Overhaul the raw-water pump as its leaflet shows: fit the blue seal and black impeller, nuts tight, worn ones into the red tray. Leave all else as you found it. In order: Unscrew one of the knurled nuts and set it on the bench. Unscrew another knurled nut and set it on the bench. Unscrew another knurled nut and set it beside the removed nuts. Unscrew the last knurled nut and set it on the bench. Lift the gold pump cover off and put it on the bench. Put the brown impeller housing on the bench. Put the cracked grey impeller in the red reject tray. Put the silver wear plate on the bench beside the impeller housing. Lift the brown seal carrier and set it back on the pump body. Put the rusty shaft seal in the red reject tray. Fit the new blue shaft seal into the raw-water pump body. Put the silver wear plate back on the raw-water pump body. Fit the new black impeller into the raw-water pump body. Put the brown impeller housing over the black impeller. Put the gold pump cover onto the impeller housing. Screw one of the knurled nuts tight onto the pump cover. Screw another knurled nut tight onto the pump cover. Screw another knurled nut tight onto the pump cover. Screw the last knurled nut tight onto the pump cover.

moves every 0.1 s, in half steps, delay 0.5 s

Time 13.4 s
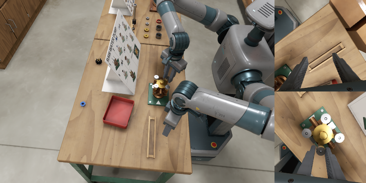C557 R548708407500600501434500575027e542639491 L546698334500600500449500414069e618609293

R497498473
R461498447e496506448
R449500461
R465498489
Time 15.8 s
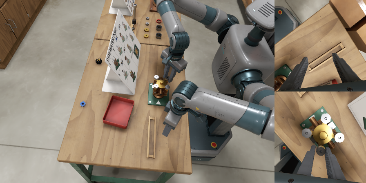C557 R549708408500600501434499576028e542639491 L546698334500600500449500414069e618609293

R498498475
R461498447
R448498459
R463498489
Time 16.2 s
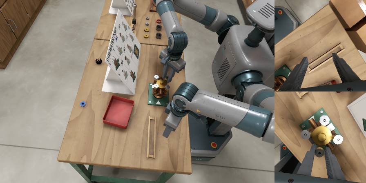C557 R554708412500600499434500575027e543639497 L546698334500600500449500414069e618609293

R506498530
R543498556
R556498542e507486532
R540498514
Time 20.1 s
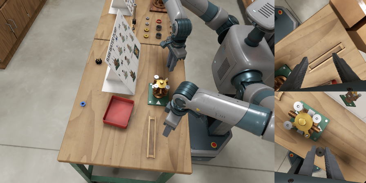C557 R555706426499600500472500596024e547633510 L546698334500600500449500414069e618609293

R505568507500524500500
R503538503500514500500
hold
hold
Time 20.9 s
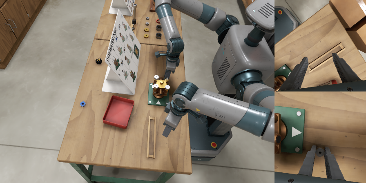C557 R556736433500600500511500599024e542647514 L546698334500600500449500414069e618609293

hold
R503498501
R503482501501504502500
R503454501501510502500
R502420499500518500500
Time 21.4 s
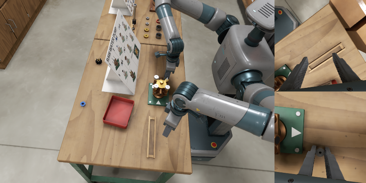C557 R556736433500600500512500599034e542647514 L546698334500600500449500414069e618609293

R499388498498526501503e531428513
R498368494500532500500e537416511
R495356489500536500500e542412502
R490356480500536500500e540418492
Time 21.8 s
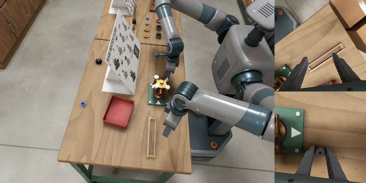C557 R556734433500600500514500599031e543645514 L546698334500600500449500414069e618609293

R483360470500536500500e536424478
R473374451500536500500e529434455
R459396428500536500500e517448426
R447430405500536500500e504466401
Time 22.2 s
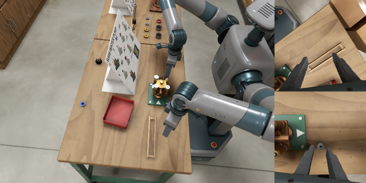C557 R556717432500600500528500596034e548632515 L546698334500600500449500414069e618609293

R436462388500536500500e495486383
R432498383500536500500e487506375
R433528385499536503500
R444560402499534503500
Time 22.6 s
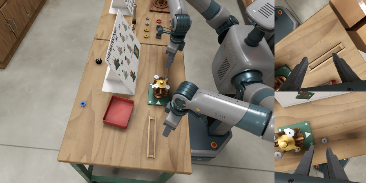C557 R551693425500600500550500587034e554620509 L546698334500600500449500414069e618609293

R460588430499534503500
R477596460499532503500
R489588485499526503500
R497562497499518503500
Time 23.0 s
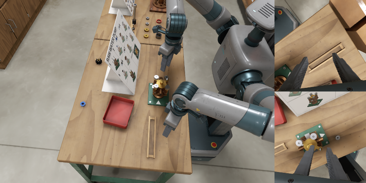C557 R541690405501600501567499575034e553619489 L546698334500600500449500414069e618609293

R501534502
hold
R503504501498500501500
hold
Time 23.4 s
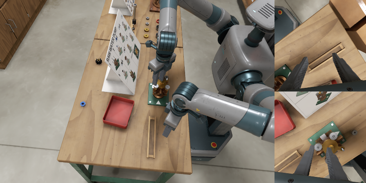C557 R535704396501600501579499561034e549626479 L546698334500600500449500414069e618609293

hold
R501498502500500500466
hold
hold
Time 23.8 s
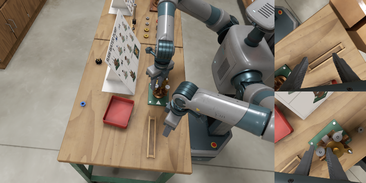C557 R535708396500600500582500558034e548628479 L546698334500600500449500414069e618609293

hold
hold
hold
R501498502500454500500e494512500
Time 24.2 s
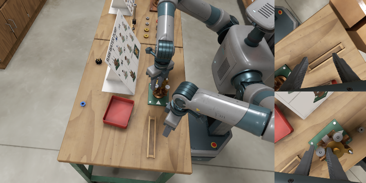C557 R535708396500600500582500558024e548628479 L546698334500600500449500414069e618609293

R501498502500408500500
R501498502500372500500
R501498502500358500500e476546506
R501498502500354500500
R501498502500354500500
R501498502500354500500
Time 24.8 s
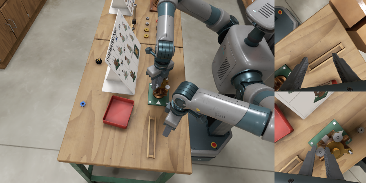C557 R535708396500600500574500567024e547629479 L546698334500600500449500414069e618609293

R501498502500362500510e485540500
R501498502500402500503
R499498498500446500500
R491498484
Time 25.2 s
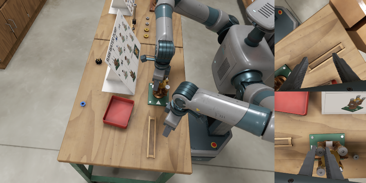C557 R535708396500600500493500600024e544637480 L546698334500600500449500414069e618608293

R481498471
R476498480
R482498503
R513498536
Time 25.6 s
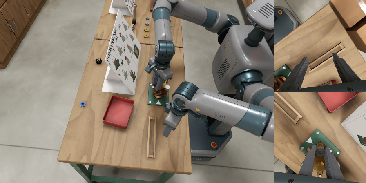C557 R535708396500600500438500578024e542642481 L546698334500600500449500414069e618608293

R545498557
R557498543
R541498515
R498498475
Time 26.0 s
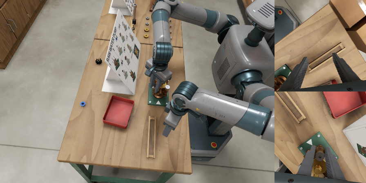C557 R532708392500600500434500575027e542643477 L546698334500600500449500414069e618608293

R461498449
R449498461
R464498491
R507498532e499496533
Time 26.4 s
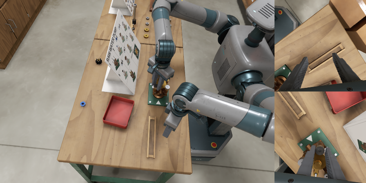C557 R538708398499600499434500575027e542642484 L546698334500600500449500414069e618608293

R543496558e500486558
R557496543e502484540
R541496515
R498496475
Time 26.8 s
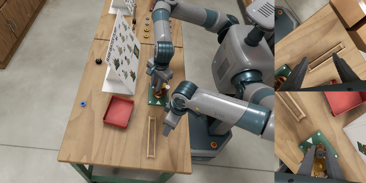C557 R532708393500600500434500575027e542643477 L546698334500600500449500414069e618609293

R461500449
R449500461
R464500491
R508498529
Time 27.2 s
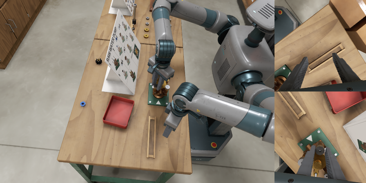C557 R538708398499600500434500575027e542641484 L546698334500600500449500414069e618608293

R543496556
R557496543
R541496515
R498498475
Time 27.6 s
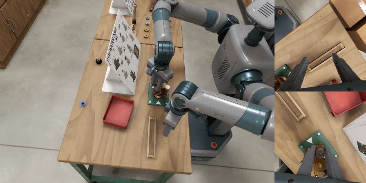C557 R532708393500600501434499575027e542643477 L546698334500600500449500414069e618608293

R461498449e503508440
R449500461e501512456
R463498489e500508489
R506498530e498498531
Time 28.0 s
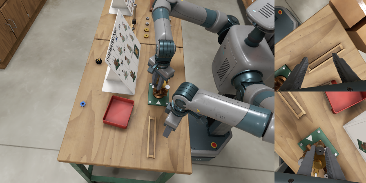C557 R538708398499600500434500575027e542641484 L546698334500600500449500414069e618608293

R543496556
R557496543
R541496515
R498498475
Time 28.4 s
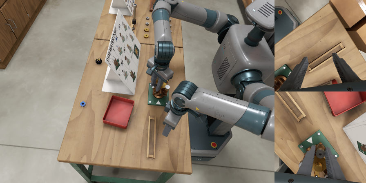C557 R532708393500600501434500575027e542642477 L546698334500600500449500414069e618609293

R461498449
R449500461
R463500489
R506498530
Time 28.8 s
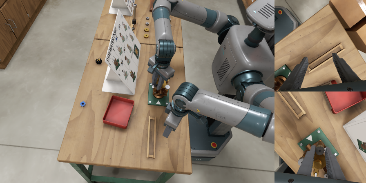C557 R538708399499600500434500575027e542641484 L546698334500600500449500414069e618608293

R543498556
R557496543
R541496515
R498498475
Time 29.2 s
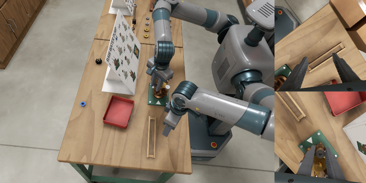C557 R532708393500600501434499575027e542642477 L546698334500600500449500414069e618609293

R461498449
R449500461e501512454
R464500491e499506487
R506498530
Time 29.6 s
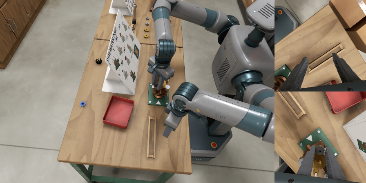C557 R538708398499600500434500575027e542641484 L546698334500600500449500414069e618608293

R543496556
R557496543
R541496515
R498498475
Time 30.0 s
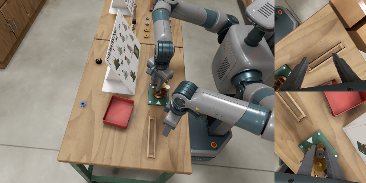C557 R532708393500600501434500575027e542642477 L546698334500600500449500414069e618609293

R461498447
R449500461
R464500491
R506498530
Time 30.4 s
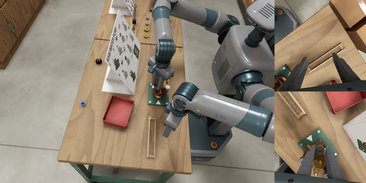C557 R538707399499600500434500575027e542641484 L546698334500600500449500414069e618608293

R543496556e499488559
R557496543
R540496514
R497498473
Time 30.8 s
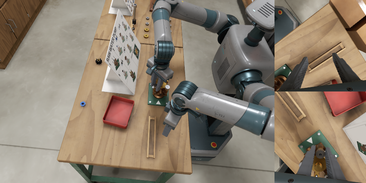C557 R532708393500600501434499575027e542643477 L546698334500600500449500414069e618609293

R461498447
R449500461
R463500489
R498498516
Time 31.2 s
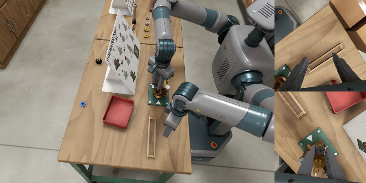C557 R538707399500600500434500575027e542641484 L546698334500600500449500414069e618608293

R524496527
R530496520
hold
R509498505
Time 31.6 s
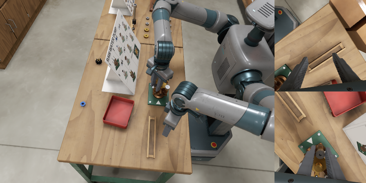C557 R532707393500600501434500575027e542642477 L546698334500600500449500414069e618609293

hold
R503498503500500500473
R503498503
hold
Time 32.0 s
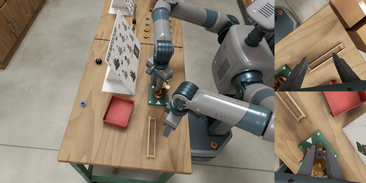C557 R535707396500600500434500575027e542642480 L546698334500600500449500414069e618608293

hold
hold
R503496503
R503494503
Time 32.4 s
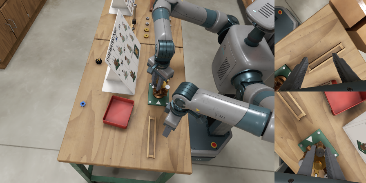C557 R535707396500600500434500575024e542642481 L546698334500600500449500414069e618608293

R503492503
R503492503
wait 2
R503496501
hold
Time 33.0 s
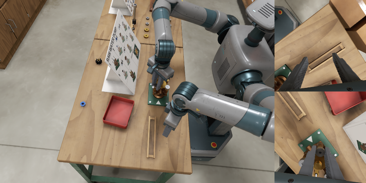C557 R535707396500600500434500575024e542641481 L546698334500600500449500414069e618608293

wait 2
R502472504500508500500
R501446508500518500500e514466503
R499426533500528500500
R495426565500536500500
R492448601500540500500
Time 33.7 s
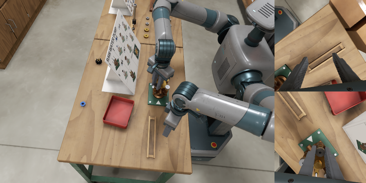C557 R535706396500600500434500575024e542641480 L546698334500600500449500414069e618608293

R489478624499542498500
R488518628500542500500e505502617
R490550621500542500500e504518613
R492582601502540499500e498536594
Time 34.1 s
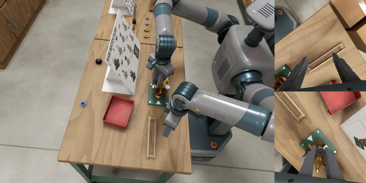C557 R535698398500600500442500582024e544635484 L546698334500600500449500414069e618609293

R493606581500540500500e493550577
R496622562500542500500e489558557
R497628551500542500500e488560544
R500626537500542500500
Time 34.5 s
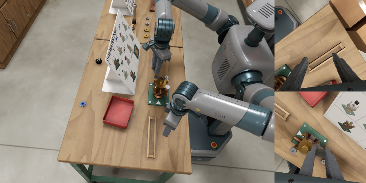C557 R532696417500600500464500593024e545634504 L546698334500600500449500414069e618609293

R502620525500540500500
R502598514500532500500
R502570506500522500500
R501538502
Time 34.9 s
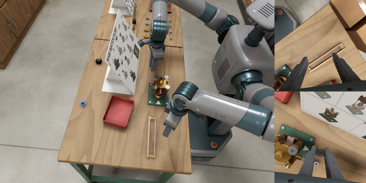C557 R530716431500600500490500599024e544642515 L546698334500600500449500414069e618609293

hold
hold
hold
hold
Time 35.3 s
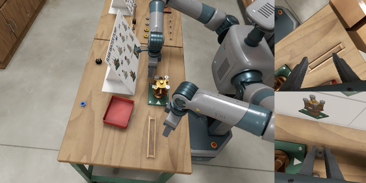C557 R530734434500600500510500600024e542651517 L546698334500600500449500414069e618609293

R501502502500500500510
R501502502500500500507
R503500501
hold
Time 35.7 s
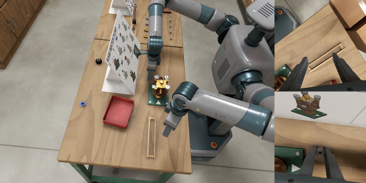C557 R530736434500600500512500599024e541652517 L546698334500600500449500414069e618609293

R503492501498504501500
R503470501498524501500
R501440502500548500500e513456499
R502404499500578500500e521428493
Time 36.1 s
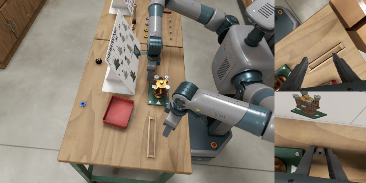C557 R530737434500600500512500599031e541653517 L546698334500600500449500414069e618609293

R505378491500598500503e528410488
R506364484500612500500e533400480
R510360476500616500500e537396469
R510362466500618500500e541396459
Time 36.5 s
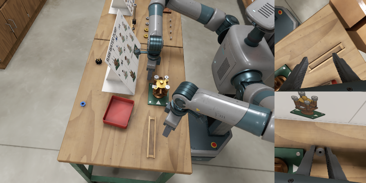C557 R530731434500600500528500596031e542650517 L546698334500600500449500414069e618609293

R514368455500618500500e545398447
R519382436500618500500e544406428
R522406422500618500500e542416413
R522460417500618500500e533436406
